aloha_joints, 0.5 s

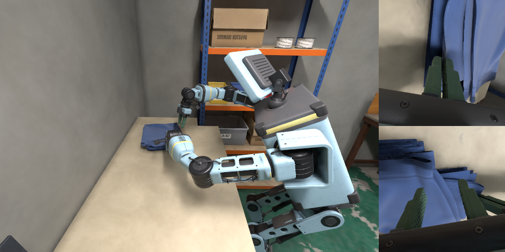R joints 126 34 -87 77 92 -82 2, 648 -191 135, 18 16 -97, -66 75 0, 47. L joints 104 13 -77 69 -113 44 80, 697 -50 49, 47 -56 -68, 22 -67 71, 4. Torso joints 333. Base. Camera 295 856 676, 24 -86 -45, -96 -28 1
[1.823, 0.225, -1.346, 1.201, -1.971, 0.777, 1.400, 0.04, 2.201, 0.589, -1.524, 1.344, 1.603, -1.428, 0.040, 0.42, 0.333, 0.000, 0.000, 0.000]

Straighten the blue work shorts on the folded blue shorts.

[1.821, 0.226, -1.350, 1.221, -1.990, 0.781, 1.427, 0.06, 2.201, 0.589, -1.524, 1.344, 1.603, -1.428, 0.040, 0.42, 0.333, 0.000, 0.000, 0.000]
